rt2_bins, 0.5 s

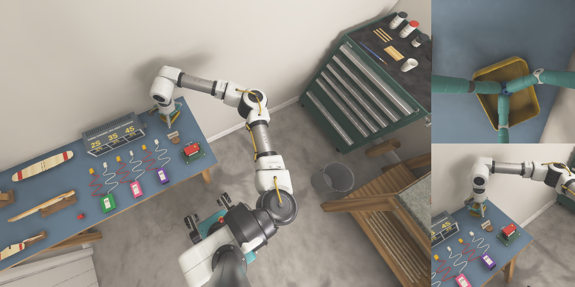R 685 -75 -7, 17 5 -98, 92 -38 14, 8, tips 0 -9 167, 10 6 167, -8 5 167. Camera 137 -35 891, 31 -18 -93, -51 -86 0

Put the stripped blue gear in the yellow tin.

0 128 128 128 128 128 128 235 128 117 134 142 135 136 114 135 135
